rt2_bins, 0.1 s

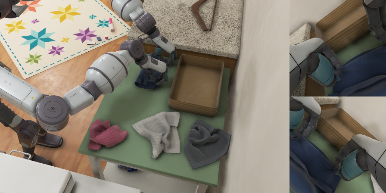R 824 128 38, 0 0 -100, 98 20 0, 0, tips 21 54 151, 31 69 154, 6 67 152. L 838 296 17, 0 0 -100, -100 3 0, 0, tips 23 -51 149, 30 -70 151, 6 -72 152. Camera 1004 -855 1079, -16 63 -76, 97 23 -1

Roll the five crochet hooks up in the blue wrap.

0 128 128 128 128 128 128 255 128 128 128 128 128 128 128 128 128 127 128 128 128 128 128 255 128 127 128 128 129 128 128 129 128
